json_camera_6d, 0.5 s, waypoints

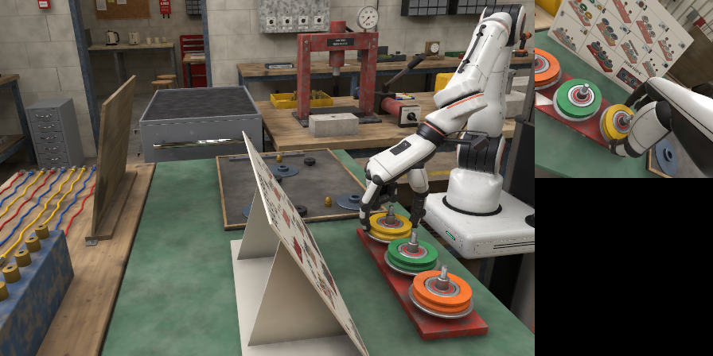R 270 97 919, 3 93 38, -99 7 -10, 57, tips 21 14 177, 21 120 178, 9 64 89, -14 61 79, -31 59 72. Base. Camera 501, -3 -93 -37
{"arm": {"position": [0.270, 0.097, 0.919], "rotation": [0.113, 0.373, -0.921, -0.993, 0.067, -0.095], "gripper": 0.057, "thumb": [0.021, 0.014, 0.177], "index": [0.021, 0.120, 0.178], "middle": [0.009, 0.064, 0.089], "ring": [-0.014, 0.061, 0.079], "little": [-0.031, 0.059, 0.072]}, "base": [0.000, 0.000, 0.000]}

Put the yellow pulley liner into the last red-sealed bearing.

{"arm": {"position": [0.270, 0.097, 0.919], "rotation": [0.113, 0.373, -0.921, -0.993, 0.066, -0.095], "gripper": 0.065, "thumb": [0.021, 0.006, 0.177], "index": [0.021, 0.127, 0.178], "middle": [0.009, 0.063, 0.092], "ring": [-0.014, 0.060, 0.082], "little": [-0.031, 0.058, 0.074]}, "base": [0.000, 0.000, 0.000]}
